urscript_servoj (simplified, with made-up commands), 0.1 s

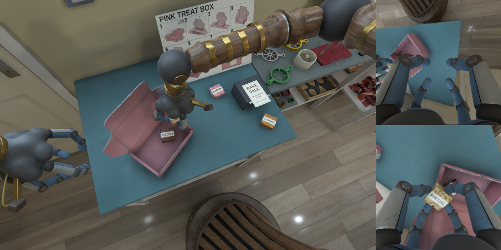R joints 44 70 -102 106 65 -83 -4, 627 -139 113, 4 1 -100, 33 94 2, 51, tips 0 -36 178, 35 0 179, 0 34 178, -35 0 178. L joints 47 84 -99 92 101 -76 -29, 690 201 217, -15 -27 -95, -33 92 -21, 63, tips 0 41 179, 41 0 179, 0 -42 179, -42 0 179. Torso joints 457. Base. Camera 388 53 763, 26 -28 -93, -71 -71 2
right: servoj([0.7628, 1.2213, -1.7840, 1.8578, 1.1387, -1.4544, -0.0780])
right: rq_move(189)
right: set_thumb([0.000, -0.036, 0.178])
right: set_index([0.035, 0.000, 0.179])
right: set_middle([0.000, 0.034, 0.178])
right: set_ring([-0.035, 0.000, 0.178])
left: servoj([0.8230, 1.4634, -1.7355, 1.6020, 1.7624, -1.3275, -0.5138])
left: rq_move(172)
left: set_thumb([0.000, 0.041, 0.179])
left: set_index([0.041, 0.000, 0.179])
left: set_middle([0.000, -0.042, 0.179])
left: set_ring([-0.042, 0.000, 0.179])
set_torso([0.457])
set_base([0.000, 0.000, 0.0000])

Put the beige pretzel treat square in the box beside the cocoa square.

right: servoj([0.6880, 1.1903, -1.7733, 1.8870, 1.0967, -1.4797, 0.1228])
right: rq_move(208)
right: set_thumb([0.000, -0.029, 0.175])
right: set_index([0.023, 0.000, 0.174])
right: set_middle([0.000, 0.023, 0.174])
right: set_ring([-0.023, 0.000, 0.174])
left: set_thumb([0.000, 0.042, 0.179])
